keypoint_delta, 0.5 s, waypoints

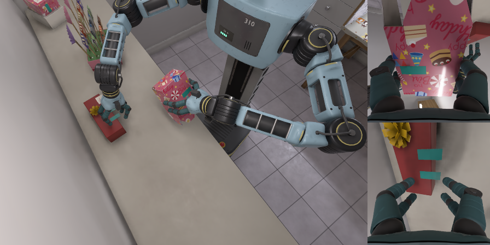R -298 740 384, -15 96 -22, 77 26 58, 52, tips 19 -34 131, 19 34 131, -19 34 131, -19 -34 131. L -27 627 410, -65 50 58, -66 0 -75, 112, tips 19 61 131, 19 -67 130, -19 -67 130, -19 61 130. Base. Camera 1680, -2 90 43, 100 2 0

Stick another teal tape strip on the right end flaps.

R496518496508503506492497494t500505500i500494500m500494499r500506500 L500499500511501511490503488t500477503i500539506m500536506r500472503 B500500500
